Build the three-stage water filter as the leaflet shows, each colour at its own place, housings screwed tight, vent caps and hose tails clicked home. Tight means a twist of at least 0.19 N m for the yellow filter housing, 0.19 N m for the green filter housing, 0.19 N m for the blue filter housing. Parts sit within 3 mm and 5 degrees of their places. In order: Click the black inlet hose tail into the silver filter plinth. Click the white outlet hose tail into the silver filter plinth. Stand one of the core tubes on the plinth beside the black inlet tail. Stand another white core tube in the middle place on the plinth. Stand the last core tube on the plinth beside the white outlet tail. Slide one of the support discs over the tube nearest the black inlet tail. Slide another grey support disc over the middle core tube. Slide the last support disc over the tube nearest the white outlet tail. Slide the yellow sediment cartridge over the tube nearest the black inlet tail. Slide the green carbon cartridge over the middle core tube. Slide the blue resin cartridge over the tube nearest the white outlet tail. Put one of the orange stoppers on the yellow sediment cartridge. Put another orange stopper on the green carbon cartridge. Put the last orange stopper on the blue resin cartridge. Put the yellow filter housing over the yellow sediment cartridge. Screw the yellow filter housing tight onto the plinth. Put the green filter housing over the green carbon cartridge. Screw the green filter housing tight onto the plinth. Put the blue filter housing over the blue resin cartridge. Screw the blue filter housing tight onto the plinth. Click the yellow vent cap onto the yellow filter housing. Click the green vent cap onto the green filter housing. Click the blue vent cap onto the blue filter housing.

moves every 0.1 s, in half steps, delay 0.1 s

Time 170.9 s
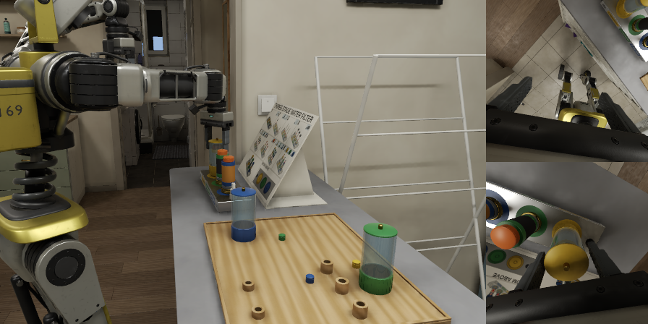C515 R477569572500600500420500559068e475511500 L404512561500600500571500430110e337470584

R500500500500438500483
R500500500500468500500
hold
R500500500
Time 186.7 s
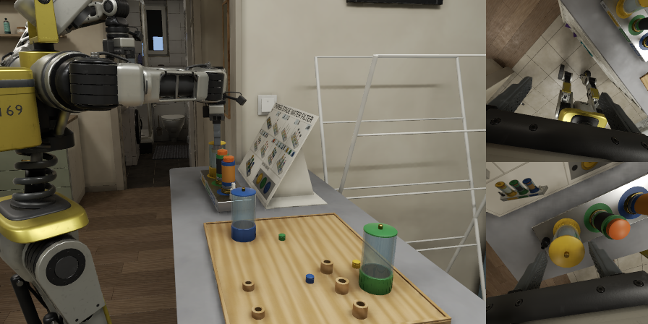C515 R477560571500600500507500400069e476510499 L404512561500600500571500430110e337470584

R530464442500482500500
R542486417500472500500
R549500405500468502500
R551504401500466502500
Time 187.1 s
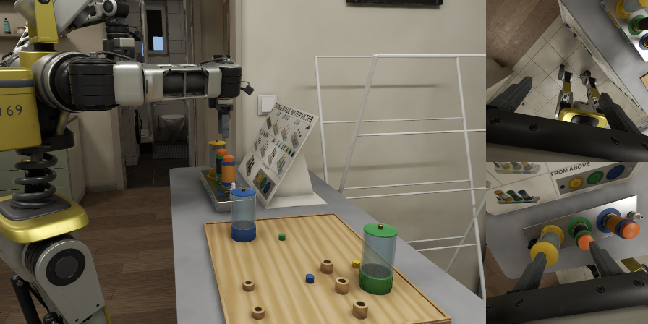C515 R484554557501600501523500403072e487506488 L404512561500600500571500430110e337470584

R551506399498464500500
R551508399498466500500
R551508401498466500500
R551506401500466500500
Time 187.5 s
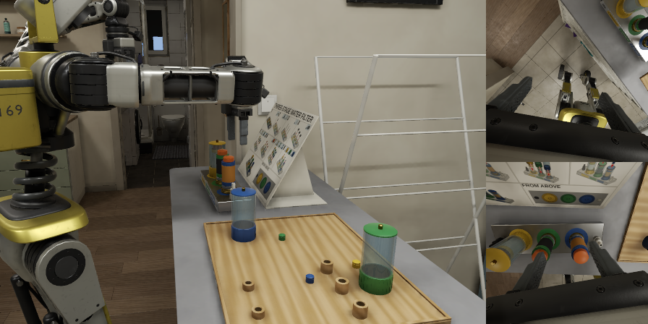C515 R496555536500600501548500412072e498508467 L404512561500600500571500430110e337470584

R549506401500466502500
R549506401498466502500
R551506401498466500500
R551506401500466500500
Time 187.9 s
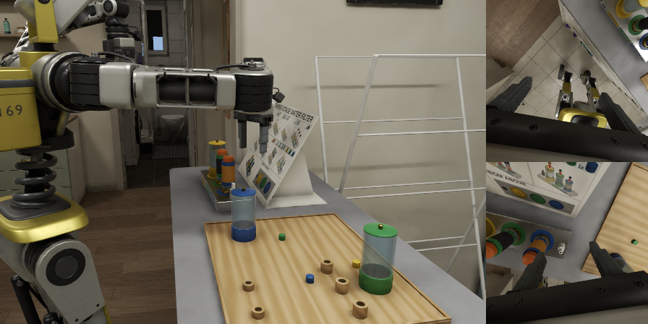C515 R507556514500600500569500427072e502509445 L404512561500600500571500430110e337470584

R551506399500466500500
R551506399498466500500
R551506401498464500500
R551506403500464500500
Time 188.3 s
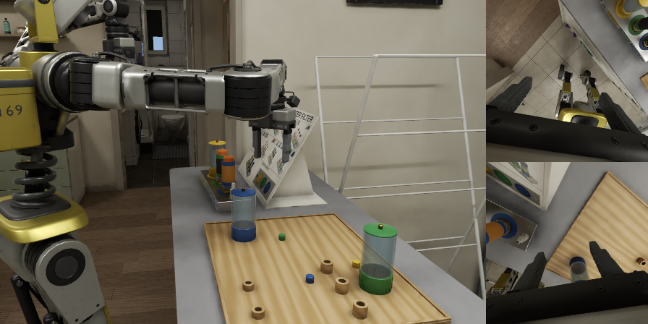C515 R518557492500600500585500448072e500509425 L404512561500600500571500430110e337470584

R551506401500466500500
R551506399498466500500
R551506401498466500500
R551506401500466500500
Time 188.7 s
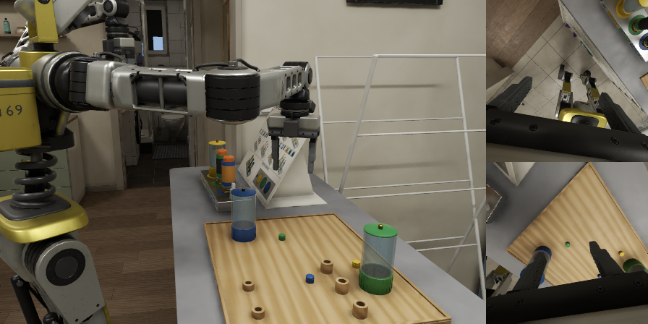C515 R529559470500600500596500471072e495509409 L404512561500600500571500430110e337470584

R549506401500464500500
R549506401500464500500
R551506401500464500500
R551506401500466500500
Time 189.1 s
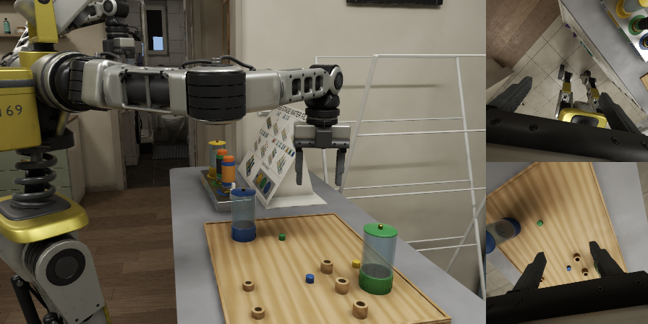C515 R541560449500600501600500497072e489507400 L404512561500600500571500430110e337470584

R551506401498466500500
R551506401498466500500
R549506401500470500500
R546508407500478498500
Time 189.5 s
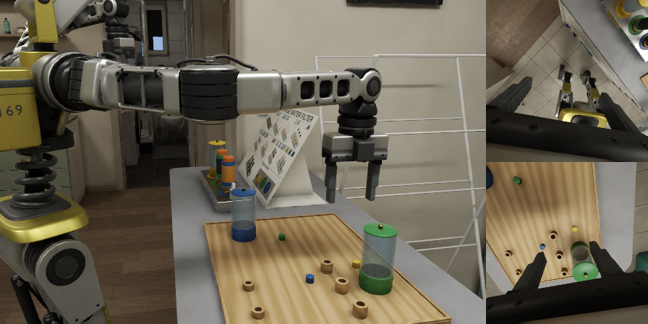C515 R552561427499600500598501522072e487507397 L404512561500600500571500430110e337470584

R539510426500488498500
R527510450
R514506475
R505502492
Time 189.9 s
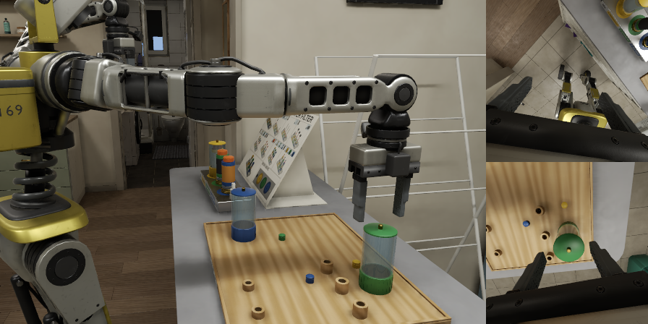C515 R559563412500600501596500529072e488508399 L404512561500600500571500430110e337470584

R500500500498500500500
hold
R500504502
R502520500
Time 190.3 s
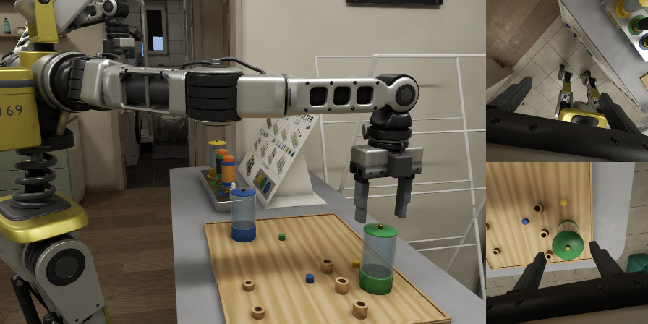C515 R559563412500600500596500529072e489508399 L404512561500600500571500430110e337470584

R502540500
R502550500
R500550500
R500538498
